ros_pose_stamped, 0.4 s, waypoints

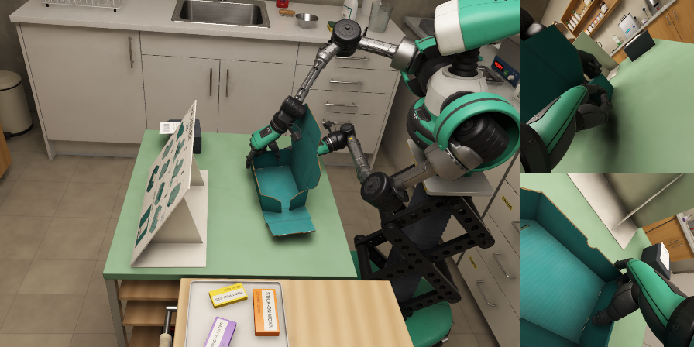R 551 -49 849, -11 -19 -98, 95 27 -16, 59, tips 13 -4 125, 21 101 124, 5 39 62, -9 38 58, -21 37 54. L 448 -97 808, 47 20 -86, -81 -31 -51, 0, tips 33 -78 94, 27 -111 121, 6 -40 63, -10 -37 59, -22 -37 54. Base. Camera 572 1133 1683, -1 -80 -60, -99 -5 9
right_pose: {position: {x: 0.5509, y: -0.0491, z: 0.8487}, orientation: {x: 0.595, y: 0.796, z: -0.111, w: 0.013}}
right_gripper: {position: 0.0592}
right_thumb: {thumb_x: 0.0127, thumb_y: -0.0045, thumb_z: 0.1247}
right_index: {index_x: 0.0209, index_y: 0.1008, index_z: 0.1243}
right_middle: {middle_x: 0.0047, middle_y: 0.0385, middle_z: 0.0617}
right_ring: {ring_x: -0.0087, ring_y: 0.0384, ring_z: 0.0580}
right_little: {little_x: -0.0208, little_y: 0.0373, little_z: 0.0545}
left_pose: {position: {x: 0.4478, y: -0.0968, z: 0.8083}, orientation: {x: -0.796, y: 0.546, z: -0.141, w: 0.223}}
left_gripper: {position: 0.0000}
left_thumb: {thumb_x: 0.0327, thumb_y: -0.0783, thumb_z: 0.0940}
left_index: {index_x: 0.0272, index_y: -0.1114, index_z: 0.1209}
left_middle: {middle_x: 0.0057, middle_y: -0.0399, middle_z: 0.0631}
left_ring: {ring_x: -0.0099, ring_y: -0.0373, ring_z: 0.0591}
left_little: {little_x: -0.0221, little_y: -0.0373, little_z: 0.0545}
base: {forward: 0.0000, left: 0.0000, turn_left: 0.000}

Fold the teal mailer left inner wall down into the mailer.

right_pose: {position: {x: 0.5487, y: -0.0498, z: 0.8385}, orientation: {x: 0.593, y: 0.797, z: -0.112, w: 0.012}}
right_gripper: {position: 0.0594}
right_thumb: {thumb_x: 0.0092, thumb_y: -0.0052, thumb_z: 0.1242}
right_index: {index_x: 0.0212, index_y: 0.0993, index_z: 0.1247}
right_middle: {middle_x: 0.0056, middle_y: 0.0403, middle_z: 0.0647}
right_ring: {ring_x: -0.0103, ring_y: 0.0371, ring_z: 0.0585}
right_little: {little_x: -0.0202, little_y: 0.0367, little_z: 0.0550}
left_pose: {position: {x: 0.4512, y: -0.0945, z: 0.8084}, orientation: {x: -0.797, y: 0.543, z: -0.141, w: 0.223}}
left_thumb: {thumb_x: 0.0327, thumb_y: -0.0782, thumb_z: 0.0940}
left_index: {index_x: 0.0272, index_y: -0.1114, index_z: 0.1199}
left_middle: {middle_x: 0.0055, middle_y: -0.0398, middle_z: 0.0638}
left_ring: {ring_x: -0.0096, ring_y: -0.0377, ring_z: 0.0596}
left_little: {little_x: -0.0220, little_y: -0.0373, little_z: 0.0544}
base: {forward: -0.0002, left: -0.0006, turn_left: 0.000}
